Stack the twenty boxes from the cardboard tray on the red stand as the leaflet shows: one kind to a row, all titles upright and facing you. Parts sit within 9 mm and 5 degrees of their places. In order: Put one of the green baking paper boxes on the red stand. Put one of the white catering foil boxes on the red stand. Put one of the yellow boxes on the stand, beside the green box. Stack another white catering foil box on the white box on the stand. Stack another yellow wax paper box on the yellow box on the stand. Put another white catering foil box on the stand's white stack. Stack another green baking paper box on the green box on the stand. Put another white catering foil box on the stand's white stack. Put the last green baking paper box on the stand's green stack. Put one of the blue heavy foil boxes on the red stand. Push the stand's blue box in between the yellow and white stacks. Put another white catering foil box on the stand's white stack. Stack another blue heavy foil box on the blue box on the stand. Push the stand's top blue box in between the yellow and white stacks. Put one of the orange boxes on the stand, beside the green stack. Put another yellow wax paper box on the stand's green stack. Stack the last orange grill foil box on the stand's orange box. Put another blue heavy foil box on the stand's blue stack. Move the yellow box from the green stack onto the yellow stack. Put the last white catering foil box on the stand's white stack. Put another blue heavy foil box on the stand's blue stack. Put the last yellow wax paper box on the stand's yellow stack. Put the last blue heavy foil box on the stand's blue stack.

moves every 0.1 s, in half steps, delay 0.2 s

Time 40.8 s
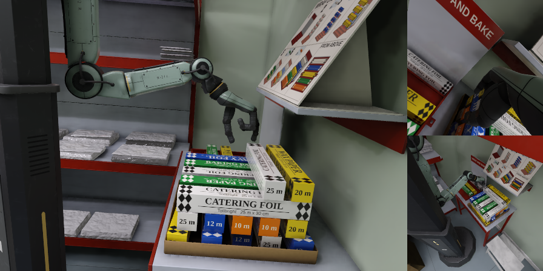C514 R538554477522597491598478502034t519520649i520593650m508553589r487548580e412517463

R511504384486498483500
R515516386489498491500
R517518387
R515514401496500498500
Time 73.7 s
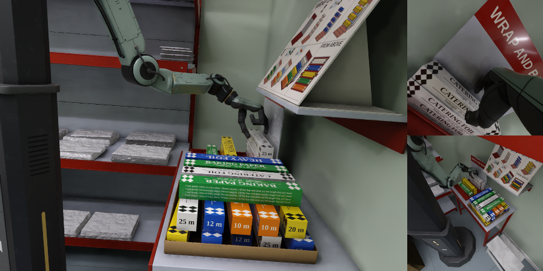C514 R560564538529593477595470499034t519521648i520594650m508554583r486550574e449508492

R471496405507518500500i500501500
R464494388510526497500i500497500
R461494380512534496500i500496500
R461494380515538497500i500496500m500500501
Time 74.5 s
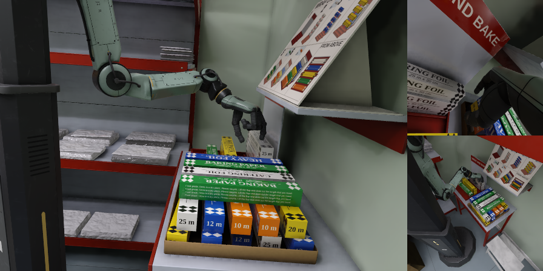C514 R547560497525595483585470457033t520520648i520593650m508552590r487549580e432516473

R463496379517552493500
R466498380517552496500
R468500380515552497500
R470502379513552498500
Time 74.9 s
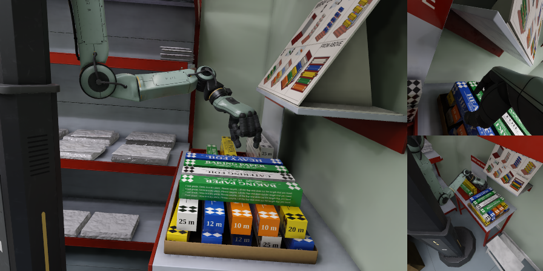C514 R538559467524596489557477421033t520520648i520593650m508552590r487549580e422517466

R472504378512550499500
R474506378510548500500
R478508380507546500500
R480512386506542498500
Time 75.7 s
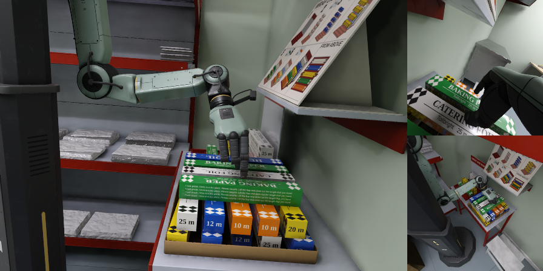C514 R528563420521597491500490400033t520520648i520593650m508552590r487549580e426517463

R500500500
hold
R500502500t500499500
R500514500t499500500
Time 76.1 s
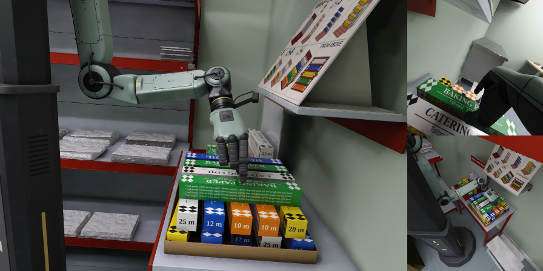C514 R528563419521597490498490401033t520520648i520593650m508552590r487549580e427517463

R499524498498502501500
R498522494
R499514491
R499512488t500499500
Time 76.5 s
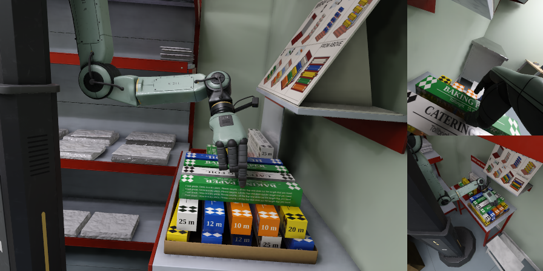C514 R528566419520597489498489401033t519521648i520593650m508552590r487549580e427517463

R499512488
R499510488
R499510488t501501501
R501510487
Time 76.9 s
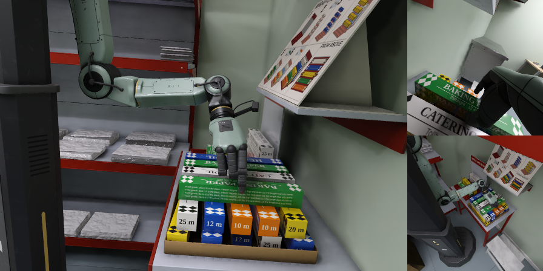C514 R528569416520597489498489401035t519519648i520593650m508552590r487549580e427517463

R499510488
R500506493t500503500
hold
Rt500503499
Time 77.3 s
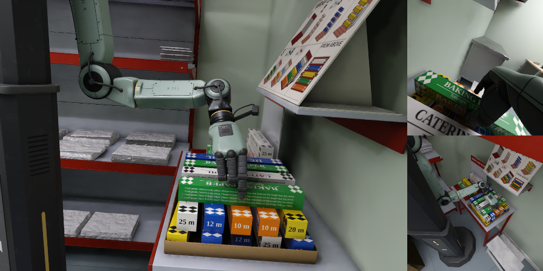C514 R528571414520597489498489401035t520518649i520593650m508552590r487549580e428517463

R500500500t500503499
hold
Rt500501500i500498500
R501500504t499500500i500495500
R500500510t500499500
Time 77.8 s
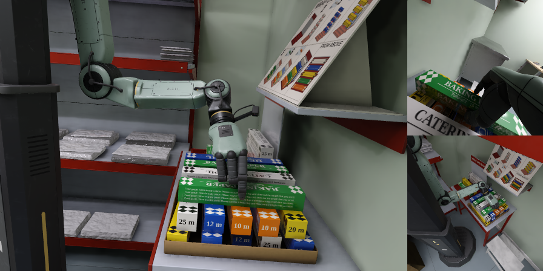C514 R528571414520597489498489401033t520520649i520592650m508552590r487549580e428517463

Ri500495500
R500500503i500495500
Rt500503500i500497500m500500499
Rt500509499i500493498m500500497r500500498
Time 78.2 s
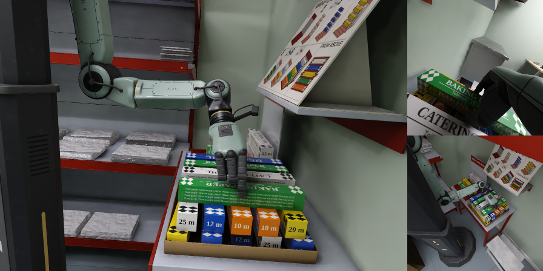C514 R528571415520597489498489401031t520520649i520588650m508552590r487549580e427517463

Rt501514498i502488497m500499496r500500496
Rt501515498i502486497m500500496
Rt501516497i502485497m500500496r500500496
R500494500m500500496r500500497
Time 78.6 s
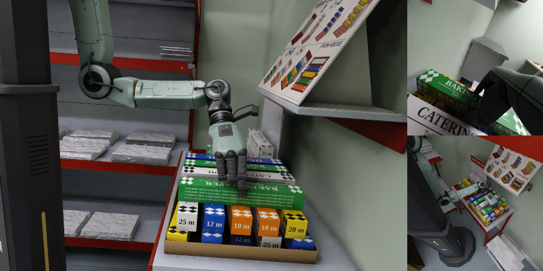C514 R528571415520597489498489401025t520524648i520584649m508552586r487549577e427517463

R500474503i502484497m500500496r500500497
R496450508m500500496r499500497
R484426526501500502500m500500496r499501497
R474416546
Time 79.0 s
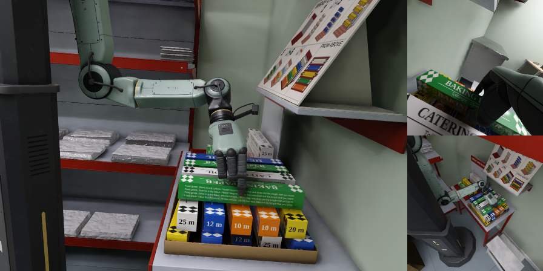C514 R528569415520597489498489401024t520525648i520584650m508552582r487549573e427517463

R472432564500494503500t501516497m500501497r500501497
R473454576499488506500
R474474595497474507500
R477484612497460507500m500501499r500502498
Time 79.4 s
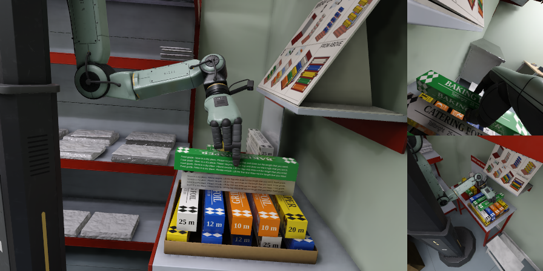C514 R523553424520597489499489401024t520524648i520584650m508552578r486550570e423517464

R478494621496450505500
R484500625497446502500
R490506627497444502500
R497508627497442500500
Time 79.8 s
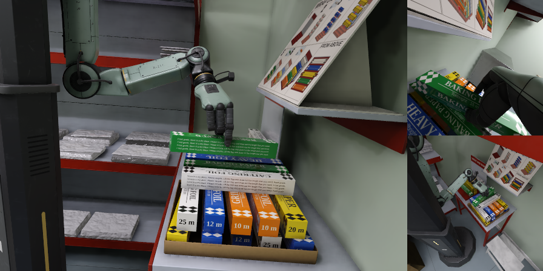C514 R518549451519598491531485406025t519524648i520584650m508554576r486552567e411517462

R503510628498442497500
R505510627499442496500
R506510626501440494500
R508514625501440492500
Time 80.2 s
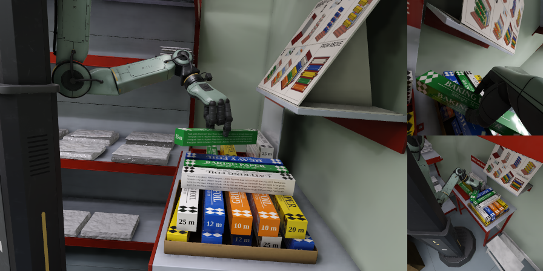C514 R517551476522597495563482424025t519524648i520584650m508554576r486552567e407517459

R509518626503442490500
R509522626505444489500
R506532621505446489500
R501544615505448489500
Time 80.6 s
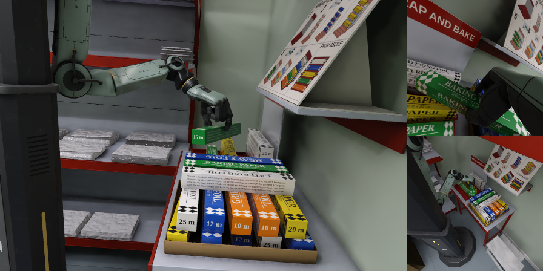C514 R519553503527596504588477458025t519524648i520584650m508554576r486552567e408517457

R492554599504458492500
R484562580505470494500
R480562558505484497500
R479556540
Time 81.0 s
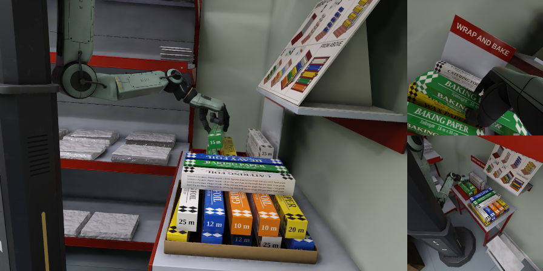C514 R519563528530594516595471492025t519524648i520584650m508554576r486552567e411517458

R486532522
R493510507
hold
R499500498
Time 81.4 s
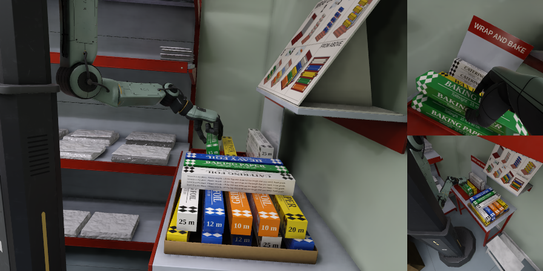C514 R516574538531593519595469498025t519524648i520584650m508554576r486552567e413517459

R500500497502498499500
R498502497501498492500
R494506495504496485500
R495518496
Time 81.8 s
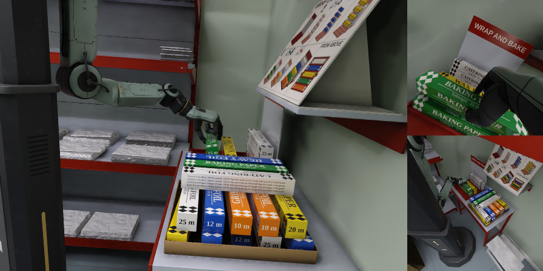C514 R515574538532593520595468498025t519524648i520584650m508554576r486552567e412517459

R498526497t503516497i502485497
R500524500
R500520500
hold
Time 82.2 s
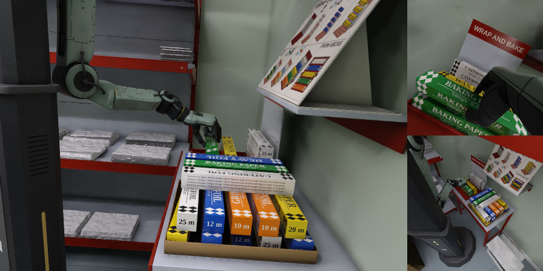C514 R515578537536590522593463499025t520524648i520584650m508554576r486552567e412517458

hold
hold
R500500500
Rt500512498i501489498
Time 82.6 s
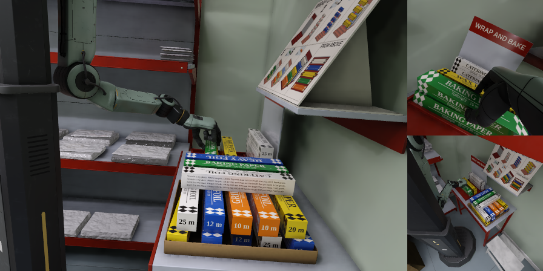C514 R515580537536590522593463499025t521524648i520584650m508554576r486552567e412517458

R501502502t500504499i500496499
Rt500499500i500501500
hold
Rt500499500
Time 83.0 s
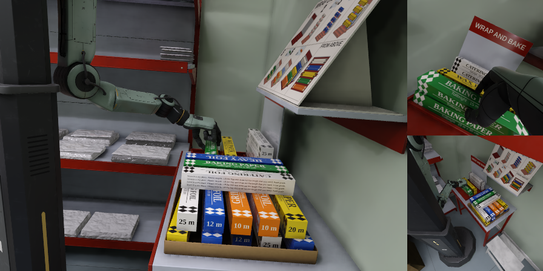C514 R515581537536590522593463499026t520524648i520585650m508554576r486552567e412517458

R503502500t500499500i500500499
R503498500t500497500i500502500
R504490499t500494500i500508500m500499504r500498504
R504480499i500508500m500500507r500497507
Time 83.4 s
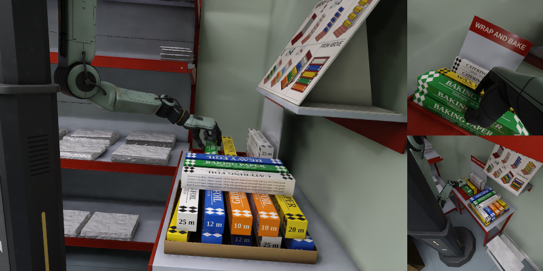C514 R515581537536590522593463499029t520522648i519586650m508554576r486552567e412517458

R502470499t499498500i500506500m500500507r500497508
R500464497500502500500t499502500i500501500m500500507r500498507
R504468485501508502500i500499500m500499506r500499505
R506476467501516504500i500498500m500499505r500500504
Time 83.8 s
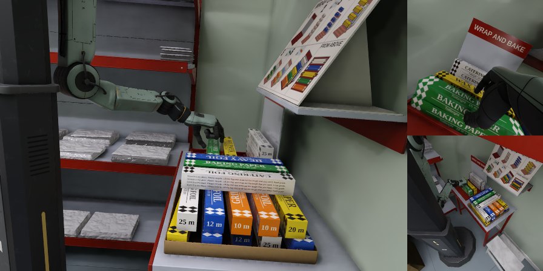C514 R516577537537590522593463499038t520517648i519594650m508554582r486549573e412517458

R509474437501530509500
R511466409502542513500
R514464392504550517500
R515464384506554515500m499500501
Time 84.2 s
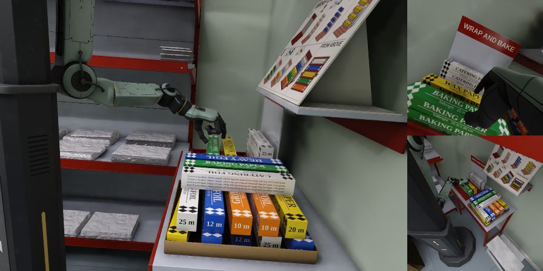C514 R518569527535592517593468482034t519520648i519593650m508552589r486548579e409517456

R519468378505554514500
R520474377507556513500
R523480378509556509500
R526484378509556506500
